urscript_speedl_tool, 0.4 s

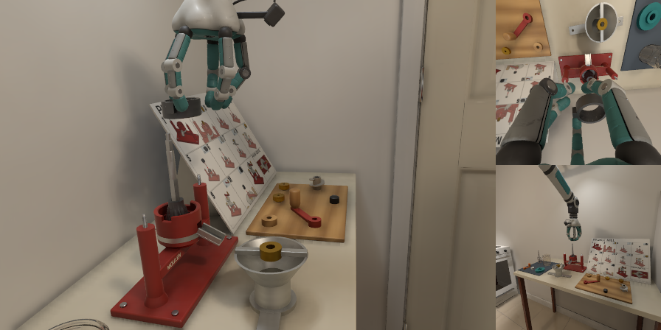R -62 41 543, -10 99 -3, -95 -10 -28, 72, tips 0 -22 147, 21 -7 147, 35 43 149, -34 42 149, -21 -7 147. Base. Camera 320, -2 27 96, 100 6 0

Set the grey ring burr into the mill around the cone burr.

speedl(in_tool([0.026, 0.050, 0.018, -0.01, 0.00, -0.09]), a=5)
rq_move(163)
set_thumb([0.000, 0.000, 0.000])
set_index([0.000, 0.000, 0.000])
set_middle([0.000, 0.000, 0.000])
set_ring([0.000, 0.000, 0.000])
set_little([0.000, 0.000, 0.000])
set_base([0.000, 0.000, 0.000])
